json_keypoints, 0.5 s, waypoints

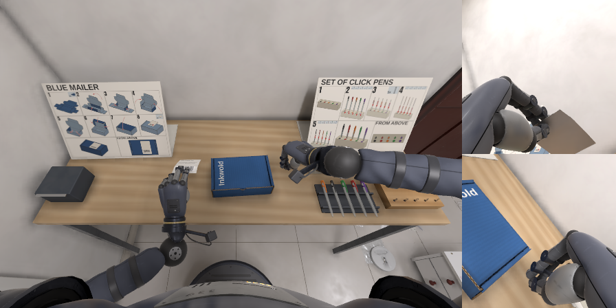R 463 -183 132, 10 4 -99, 91 41 11, 0, tips 15 42 124, 24 50 126, 6 50 125, -10 42 60, -22 40 54. L 427 145 151, 96 3 -29, -29 -1 -96, 0, tips 15 -41 124, 24 -51 126, 6 -52 125, -10 -43 56, -22 -42 51. Base. Head 0 54. Camera 123 0 671, 58 0 -81, 0 -100 0
{"right": {"points": [451.6, -188.6, 250.9, 454.3, -187.4, 130.6, 472.4, -179.2, 132.7], "thumb": [15.1, 41.8, 123.6], "index": [23.7, 50.3, 125.6], "middle": [5.6, 49.7, 124.7], "ring": [-9.6, 41.6, 60.4], "little": [-21.5, 40.3, 54.4]}, "left": {"points": [312.3, 141.3, 185.2, 424.2, 145.2, 141.0, 430.0, 145.4, 160.2], "thumb": [15.1, -40.8, 123.6], "index": [23.8, -51.3, 125.7], "middle": [6.3, -51.6, 125.3], "ring": [-9.9, -42.9, 55.9], "little": [-21.8, -41.7, 50.5]}, "base": [0.0, 0.0, 0.000], "head": [-0.002, 0.948]}

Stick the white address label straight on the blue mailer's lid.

{"right": {"points": [451.6, -189.3, 251.0, 455.0, -187.7, 130.6, 473.1, -179.5, 132.9], "thumb": [15.1, 44.7, 123.0], "index": [23.2, 49.1, 125.1], "middle": [5.6, 49.2, 125.0], "ring": [-9.7, 41.8, 60.4], "little": [-21.3, 40.2, 54.4]}, "left": {"points": [326.0, 21.7, 182.2, 439.4, 22.4, 141.4, 444.6, 22.3, 161.1], "thumb": [16.3, -53.4, 118.8], "index": [21.2, -43.5, 122.4], "middle": [5.6, -44.9, 121.8], "ring": [-10.0, -43.1, 55.8], "little": [-21.5, -41.7, 50.4]}}
